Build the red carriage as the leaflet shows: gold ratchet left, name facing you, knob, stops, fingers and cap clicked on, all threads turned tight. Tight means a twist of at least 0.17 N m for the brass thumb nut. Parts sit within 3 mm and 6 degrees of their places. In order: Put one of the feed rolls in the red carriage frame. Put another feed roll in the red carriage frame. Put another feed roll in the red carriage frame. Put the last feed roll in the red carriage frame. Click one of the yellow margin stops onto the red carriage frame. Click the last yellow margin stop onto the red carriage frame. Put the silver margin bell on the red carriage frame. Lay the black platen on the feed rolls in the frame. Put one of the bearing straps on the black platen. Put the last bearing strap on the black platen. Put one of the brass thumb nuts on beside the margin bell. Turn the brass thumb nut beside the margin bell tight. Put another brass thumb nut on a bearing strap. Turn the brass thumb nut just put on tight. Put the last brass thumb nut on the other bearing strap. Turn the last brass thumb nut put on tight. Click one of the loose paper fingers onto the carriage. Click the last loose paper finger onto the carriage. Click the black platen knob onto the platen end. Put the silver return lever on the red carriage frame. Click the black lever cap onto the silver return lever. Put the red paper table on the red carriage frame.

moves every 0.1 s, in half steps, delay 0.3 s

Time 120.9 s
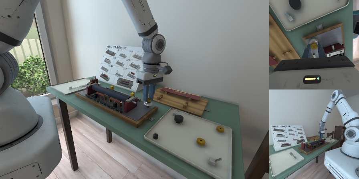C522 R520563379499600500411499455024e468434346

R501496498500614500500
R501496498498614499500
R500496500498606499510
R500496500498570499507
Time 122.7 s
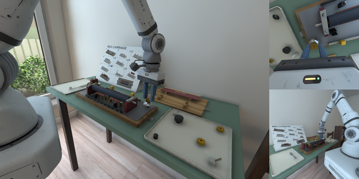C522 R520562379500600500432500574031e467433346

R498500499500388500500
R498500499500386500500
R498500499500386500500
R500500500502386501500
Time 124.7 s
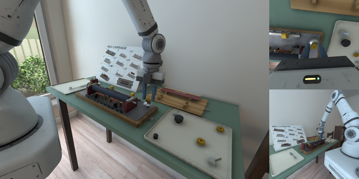C522 R520563379499600499597501475031e468434347

R500500500500386500500
R500500500500386500500
R502500501500386500500
R500498500500388500500
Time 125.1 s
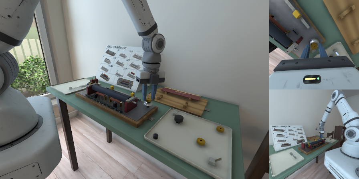C522 R520563379499600499586501550031e467434347

R500500500500388500500
R500500500500386500500
R500500500500394500482
R500500500500430500500
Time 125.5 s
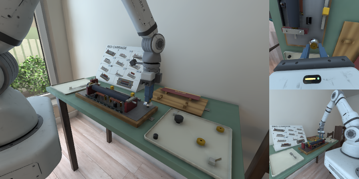C522 R520563379500600499526501597031e467434347

hold
hold
R500498500502500501500
hold
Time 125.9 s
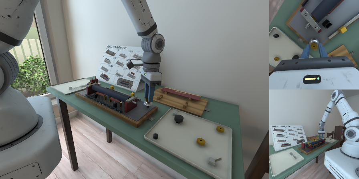C522 R520563379500600499466501594024e467434347

R500498500500500500500
hold
hold
R500500500500544500500
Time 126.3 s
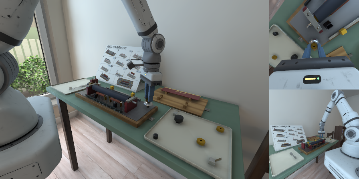C522 R520563379500600500466500594023e467434346

R500500500500588500500
R500498500500612500500
R500498500500612500500
R500498500500612500500
R500498500500614500500
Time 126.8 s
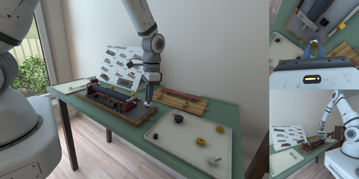C522 R520563379500600499512501599023e467434346

R500498500500614500500
R500498500500614500500
R499498502500614500500
R499498502500614500500
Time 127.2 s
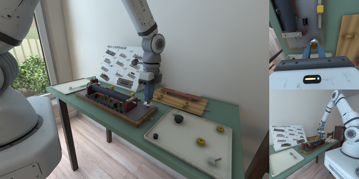C522 R520563378500600499572501569023e467434346

R500498503500612500500
R500498503500612500500
R500498503500614500500
R502498501500614500500
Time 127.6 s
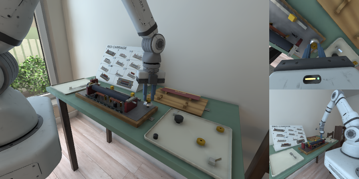C522 R520563378499600499600501498023e468434347

R502498501500614500500
R502498501501614498500
R502498501501614498500
R502498501500612500500
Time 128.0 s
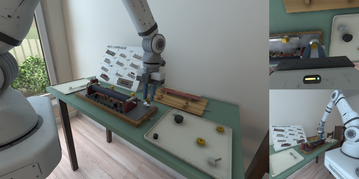C522 R520563378498600499569500428023e468434347

R502498501500612500500
R502498501498614499500
R502498501498614499500
R502498501500614500500
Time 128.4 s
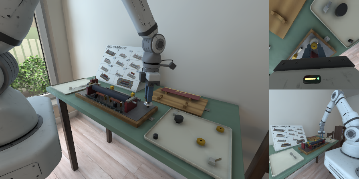C522 R520563379498600500498500400023e468434346

R502498501500614500500
R503498500500614500500
R503498500498612499500
R503498500498612499500
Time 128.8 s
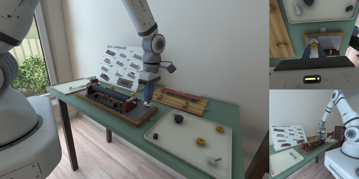C522 R520563379499600500428499431023e468434346

R503498500500614500500
R501498498501614498500
R501498498500614497500
R501498498498606499510
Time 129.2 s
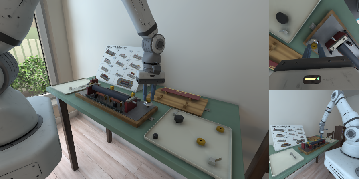C522 R520563379499600500400499501023e468434346

R500498500500570500508
R500498500500530500500
hold
hold
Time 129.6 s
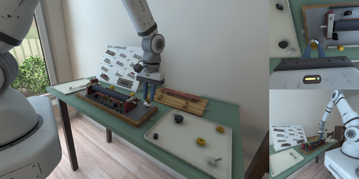C522 R520563379500600500428500569027e467434346

hold
hold
hold
hold
hold
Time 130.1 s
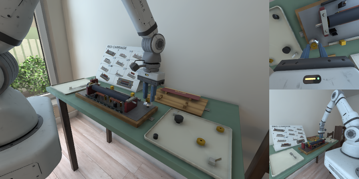C522 R520563379500600500432500573031e467434346

R498500499500458500500
R498500499500414500500
R500500500500390500500
R500500500500390500500
R500500500500390500500
R498500499500390500500
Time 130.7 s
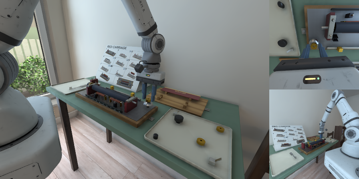C522 R520563379500600500403500525031e467433346

R500500500500390500500
R500500500500390500500
R500500500500390500500
R498500499500390500500
